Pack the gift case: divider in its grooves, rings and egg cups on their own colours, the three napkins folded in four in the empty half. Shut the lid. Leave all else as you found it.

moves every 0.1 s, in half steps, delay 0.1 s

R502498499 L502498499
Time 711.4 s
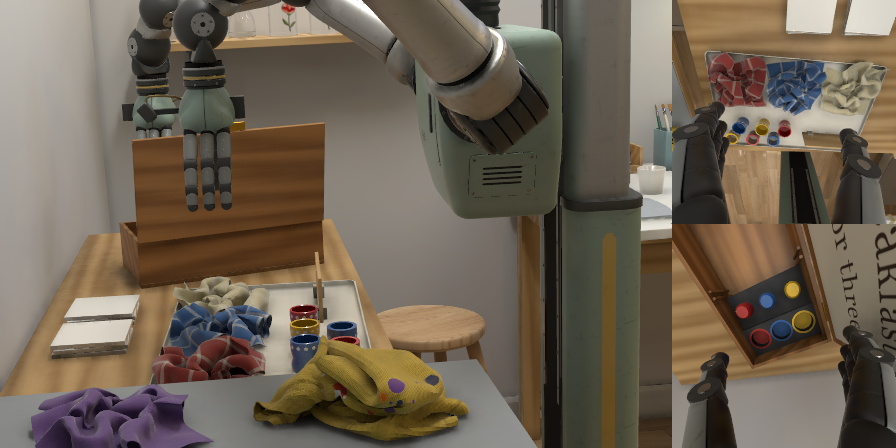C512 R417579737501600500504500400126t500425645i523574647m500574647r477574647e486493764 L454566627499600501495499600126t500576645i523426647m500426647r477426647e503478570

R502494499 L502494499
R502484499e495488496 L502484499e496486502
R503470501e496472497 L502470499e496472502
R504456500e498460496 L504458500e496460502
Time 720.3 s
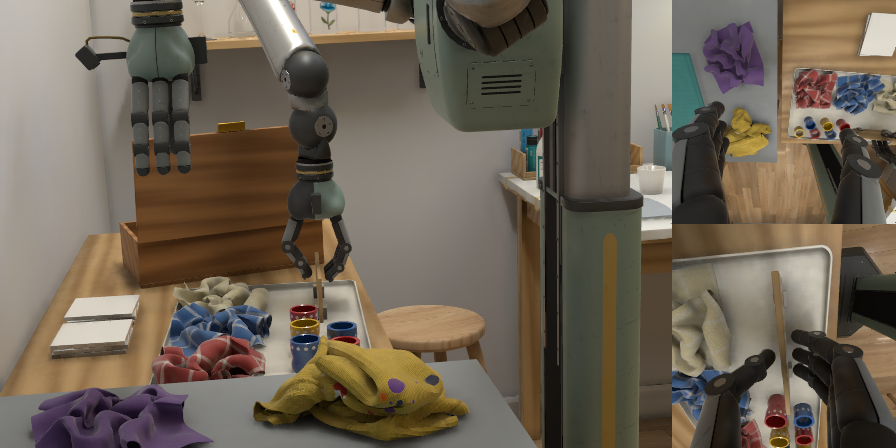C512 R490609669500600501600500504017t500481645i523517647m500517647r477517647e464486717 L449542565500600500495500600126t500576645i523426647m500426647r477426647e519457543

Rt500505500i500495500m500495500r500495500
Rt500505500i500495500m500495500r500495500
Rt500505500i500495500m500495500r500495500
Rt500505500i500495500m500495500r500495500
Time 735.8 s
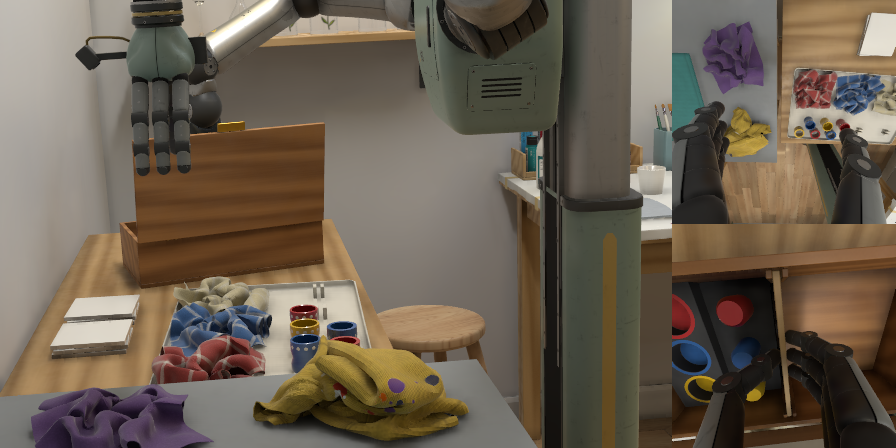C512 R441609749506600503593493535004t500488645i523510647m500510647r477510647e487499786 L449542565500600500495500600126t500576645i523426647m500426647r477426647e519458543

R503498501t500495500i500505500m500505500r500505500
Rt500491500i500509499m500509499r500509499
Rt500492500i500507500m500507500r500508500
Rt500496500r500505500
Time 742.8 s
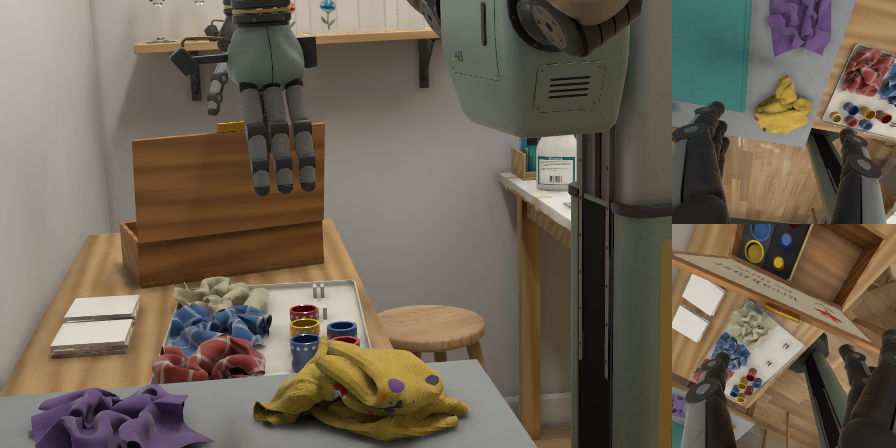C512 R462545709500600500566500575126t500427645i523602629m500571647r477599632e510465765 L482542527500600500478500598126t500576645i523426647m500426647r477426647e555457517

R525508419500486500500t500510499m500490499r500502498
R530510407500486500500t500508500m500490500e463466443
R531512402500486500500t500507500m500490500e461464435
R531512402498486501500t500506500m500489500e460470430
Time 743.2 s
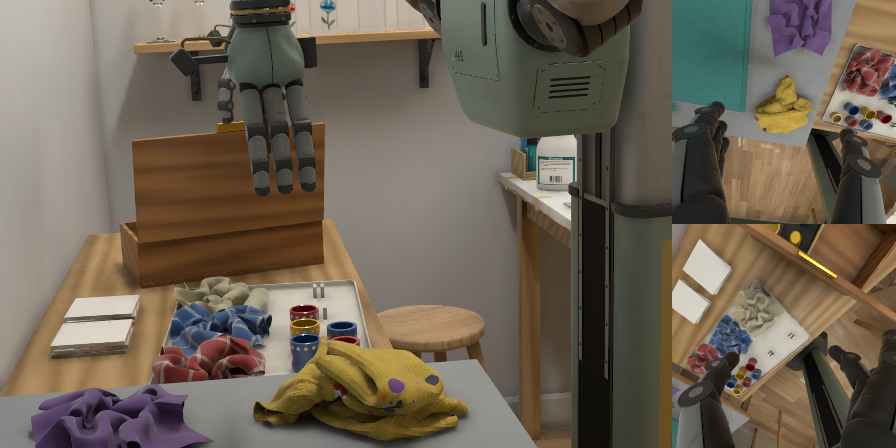C512 R466547693500600501559500580102t500439645i523602629m500558647r477601631e503459755 L481542527500600500478500598126t500576645i523426647m500426647r477426647e555457517

R532516403497484499500t500506500m500489500e458478430
R533522410497486499500t500507500m500488500e459486427
R535532413497488499500t500508500m500488500
R538542418498488501500t500509500m500495500
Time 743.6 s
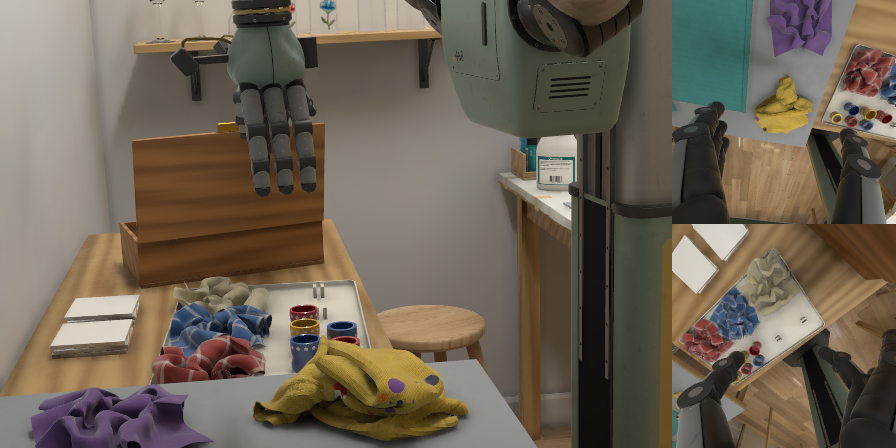C512 R473551672500600501550499586083t500445645i523602629m500545647r477600631e494453739 L482542527500600500478500598126t500576645i523426647m500426647r477426647e555457517

R538550423498488501500t500509500m500495500
R540554426498488501500t500509500m500497500
R541556428497488499500t500509500e462518407
R543556427497490499500t500504500m500499500
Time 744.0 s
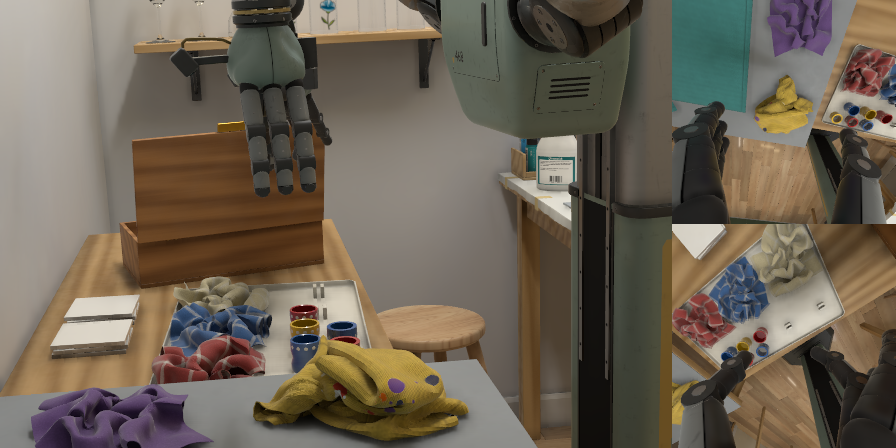C512 R481562654500600501542500591066t500454645i523602629m500538647r477600631e484455721 L482542526500600500478500598126t500576645i523426647m500426647r477426647e555457517

R540556426498490501500t500503499i500499501m500490498r500501499
R539558429500490500500t500500499i500501500m500499500r500502498
R538560432500490500500t500504500
R534560441498492501500r500504497
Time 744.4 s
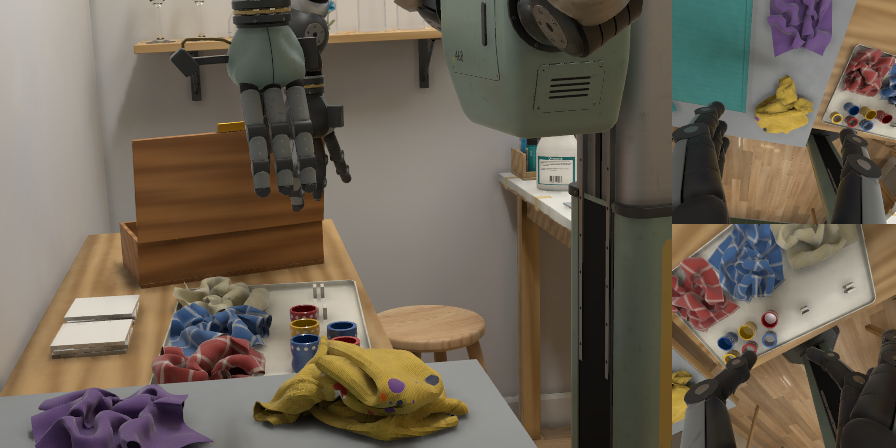C512 R490574638500600501535499594055t500459645i523602629m500532646r477600632e477461699 L482542526500600500478500598126t500576645i523426647m500426647r477426647e555457517

R530564454498492501500e488544427
R523568467e489546438
R517572477r500501499e487552450
R513574486e487556459
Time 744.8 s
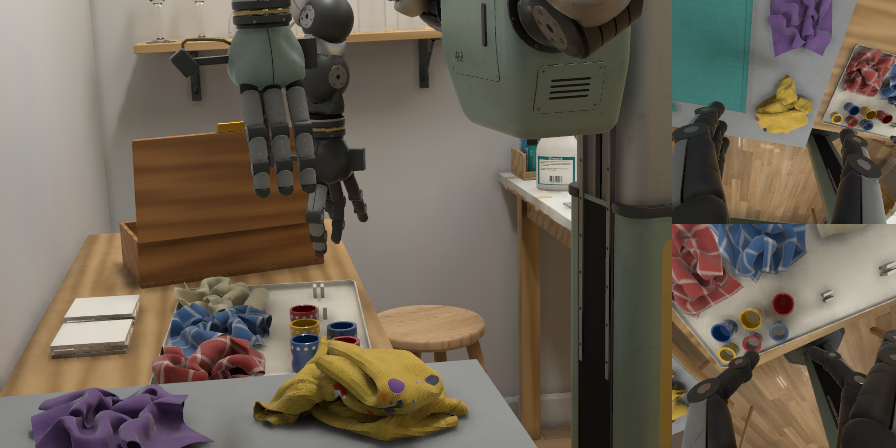C512 R496589627500600501530499595056t500462645i523603629m500536647r477603629e475470682 L482542526500600500478500598126t500576645i523426647m500426647r477426647e555457517

R510566490e491552466
R510556493e493546474
R507540496e495534482
R504524500e497520490
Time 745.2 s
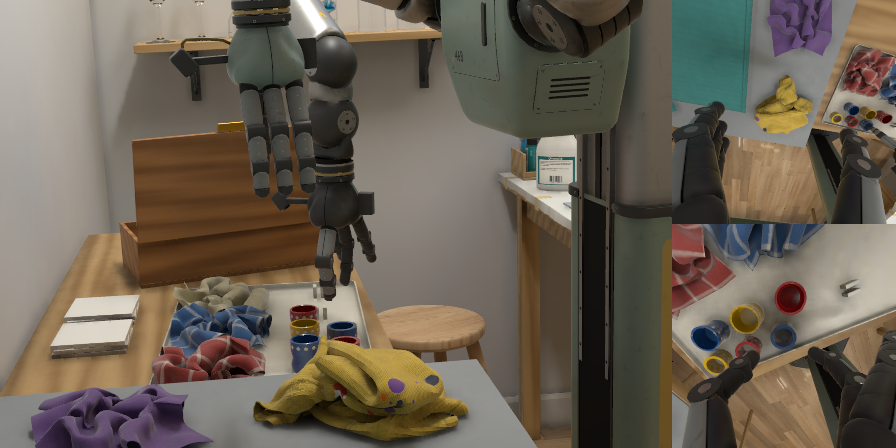C512 R498603624500600501530499595056t500462645i523603629m500536647r477603629e473482673 L482542526500600500478500598126t500576645i523426647m500426647r477426647e555457517

R504510500e498508496
R503502501e498504501
Re500498500
hold
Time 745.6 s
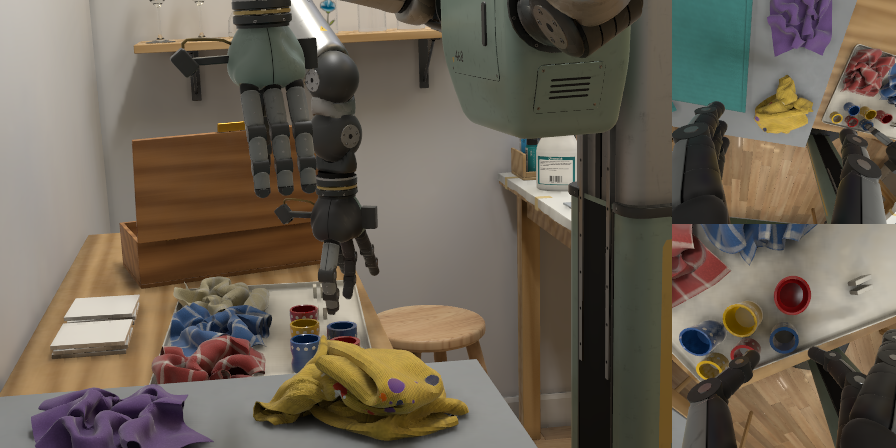C512 R499607623500600500530500595056t500462645i523603629m500536647r477603629e473484672 L482542526500600500478500598126t500576645i523426647m500426647r477426647e555457517

hold
R502504504m500499500
R502508504t500504499i500498502m500494499r500498501
R502514504t500501500i500499500m500499500r500499500
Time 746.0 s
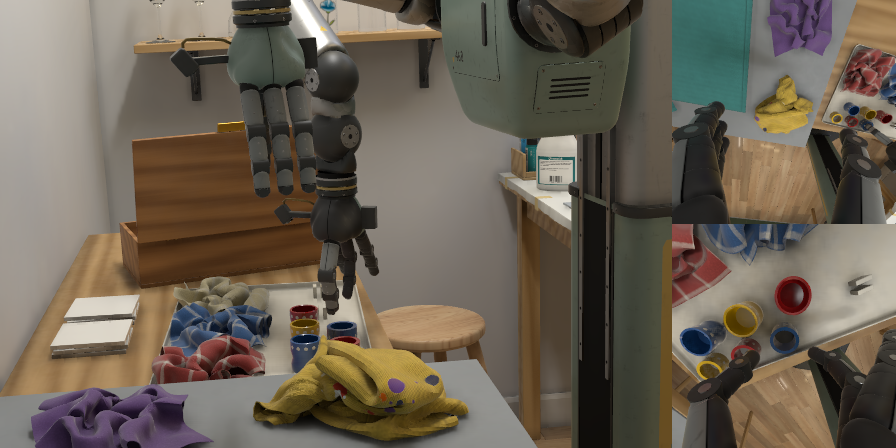C512 R499607623500600500530500595055t500462645i523603629m500536647r477603629e473484671 L482542526500600500478500598126t500576645i523426647m500426647r477426647e555457517

R500520504t500501500r500501500
R499526503
R501528502i500504496r500501500
R504526503i500504496
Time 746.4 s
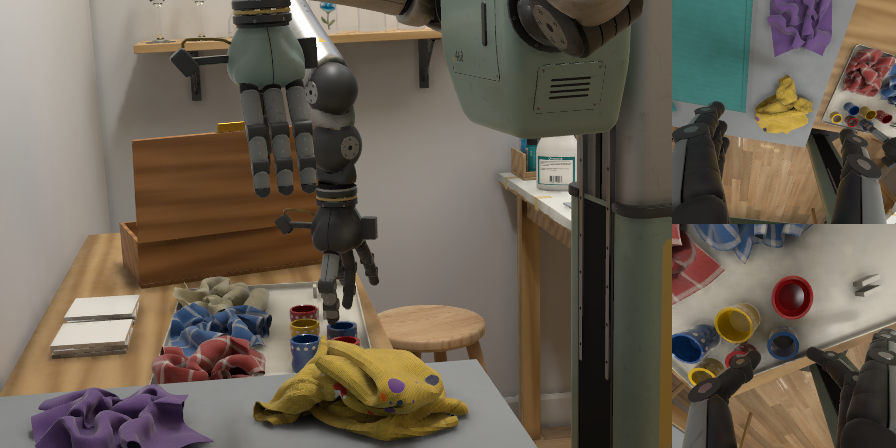C512 R499612624500600500530500595053t500464645i523599632m500534647r477603629e472488671 L482542526500600500478500598126t500576645i523426647m500426647r477426647e555457517

R502524504i500504496
R501518502i500504496
R501514502i500504496
R501510502i500504496
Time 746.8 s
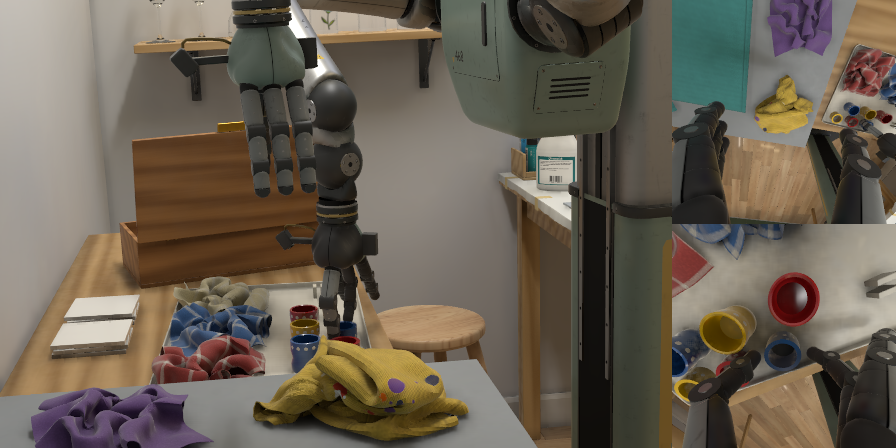C512 R499617624500600500530500595053t500464645i523599633m500534647r477603629e472492669 L482542526500600500478500598126t500576645i523426647m500426647r477426647e555457517

R501506502
R501502502
hold
Ri500504496
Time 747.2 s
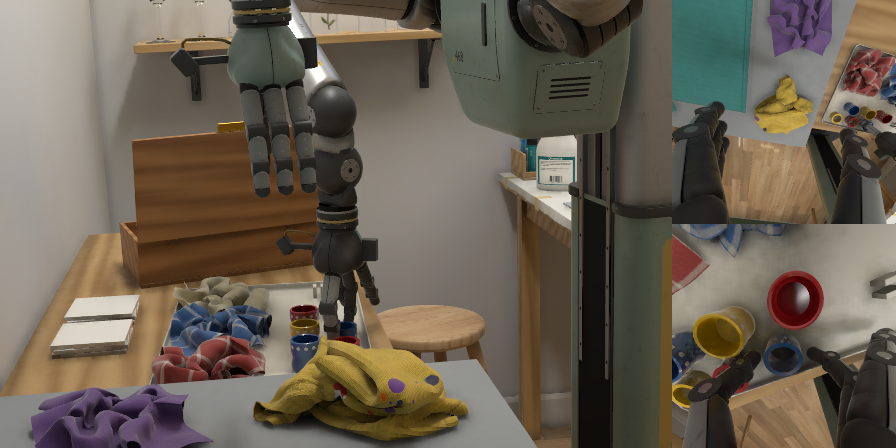C512 R499619624500600500530500595053t500464645i523598633m500534647r477602629e472494669 L482542526500600500478500598126t500576645i523426647m500426647r477426647e555457517

hold
Rt500502500m500498500
Rt500505500m500495500
hold
Rt500505500m500495500
Rt500505500m500495500
Rt500505500m500495500
